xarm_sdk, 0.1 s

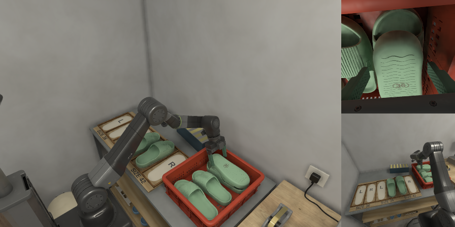R 719 -154 118, 0 -34 -94, 100 0 0, 94. Base. Camera -20 -688 1034, 51 65 -56, 78 -63 -3
arm.set_servo_cartesian([719.4, -154.0, 118.1, 179.8, 20.0, 90.1])
arm.set_gripper_position(726)
base.move(0.0, 0.0, 0.0)

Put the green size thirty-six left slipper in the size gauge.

arm.set_servo_cartesian([720.0, -158.7, 107.3, 179.5, 19.6, 90.1])
base.move(-0.1, 0.0, 0.0)
